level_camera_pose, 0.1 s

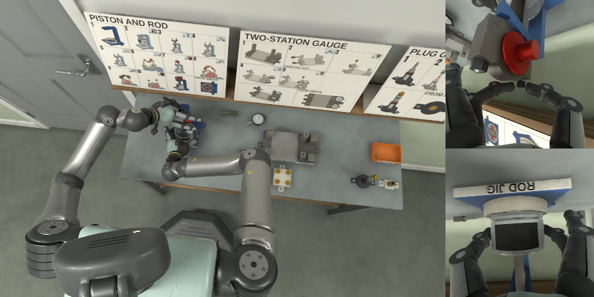R -166 1250 428, 11 50 86, -99 0 12, 77, tips 0 -52 145, 23 78 145, 0 43 145, -23 77 145. L -155 1089 467, 56 68 48, -69 7 72, 14, tips 0 17 128, 23 -94 136, 0 -15 130, -23 -94 136. Base. Camera 1307, 0 96 27, 100 0 0
R458813357511550586401500512077t500500500i500500500m500500500r500500500 L461772367556568548431507572014t500500500i500500500m500500500r500500500 B500500500

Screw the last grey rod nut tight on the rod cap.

R458812357511550586401500512062t500514500i500501500m500480497r500501500 L462772367532568566408506538014i500494495r500493495
